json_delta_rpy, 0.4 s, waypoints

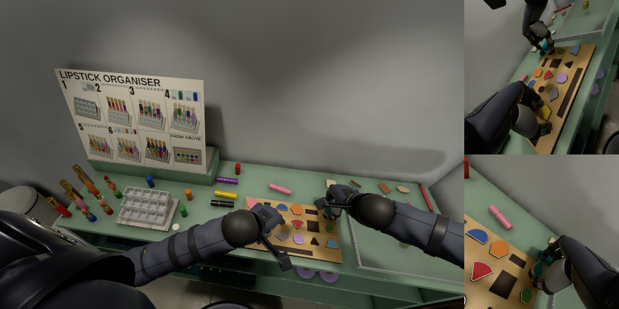R 523 -113 39, 0 0 -100, 96 28 0, 20, tips 15 21 124, 15 70 125, 6 44 65, -10 41 59, -21 41 53. L 374 39 30, -1 0 -100, -95 33 1, 24, tips 15 -20 124, 15 -74 125, 6 -44 74, -10 -40 66, -22 -39 59. Base. Camera 121 32 643, 60 27 -75, 41 -91 0

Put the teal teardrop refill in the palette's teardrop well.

{"right": {"position": {"x": -3.0, "y": -2.6, "z": -5.0}, "rotation": {"roll": -0.2, "pitch": 0.2, "yaw": -0.1}, "grip": 0.06, "thumb": {"thumb_x": 1.1, "thumb_y": 7.4, "thumb_z": -1.4}, "index": {"index_x": 0.8, "index_y": -6.9, "index_z": -1.4}, "middle": {"middle_x": 0.0, "middle_y": 0.0, "middle_z": -0.2}, "ring": {"ring_x": -0.2, "ring_y": 0.2, "ring_z": -0.1}, "little": {"little_x": 0.4, "little_y": 0.0, "little_z": -0.2}}, "left": {"position": {"x": -0.2, "y": 0.0, "z": -0.9}, "rotation": {"roll": 0.1, "pitch": 0.1, "yaw": 0.0}, "thumb": {"thumb_x": 0.8, "thumb_y": -0.4, "thumb_z": -0.8}, "index": {"index_x": -1.0, "index_y": 1.0, "index_z": 0.0}, "middle": {"middle_x": 0.4, "middle_y": -0.1, "middle_z": -0.1}, "ring": {"ring_x": 0.0, "ring_y": 0.1, "ring_z": 0.0}, "little": {"little_x": 0.2, "little_y": -0.1, "little_z": 0.0}}, "base": {"forward": -0.2, "left": 0.0, "turn_left": 0.0}}
